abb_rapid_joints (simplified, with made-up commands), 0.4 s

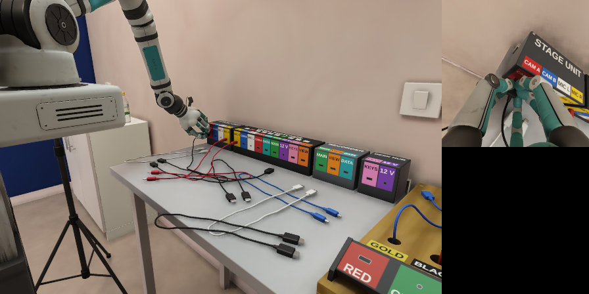R joints -36 56 98 63 -30 79, 671 311 68, 73 -1 -68, -26 -93 -27, 14, tips 0 -12 143, 10 -3 143, 5 9 142, -9 21 145, -18 -11 145. Torso joints 807. Base. Camera -31 -608 350, 62 72 -29, 75 -66 -3
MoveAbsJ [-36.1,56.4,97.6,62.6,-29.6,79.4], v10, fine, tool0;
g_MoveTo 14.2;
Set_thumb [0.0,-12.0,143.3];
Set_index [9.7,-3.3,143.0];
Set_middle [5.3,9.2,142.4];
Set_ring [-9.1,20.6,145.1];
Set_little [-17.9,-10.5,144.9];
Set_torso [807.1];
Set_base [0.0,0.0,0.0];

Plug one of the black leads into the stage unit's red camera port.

MoveAbsJ [-35.9,56.8,96.8,62.5,-29.4,79.1], v10, fine, tool0;
g_MoveTo 15.4;
Set_thumb [0.0,-14.4,144.4];
Set_index [10.2,-3.7,143.7];
Set_middle [7.2,10.1,143.5];
Set_ring [-11.1,15.1,143.7];
Set_little [-17.1,-5.5,143.5];
Set_base [0.2,0.0,0.0];
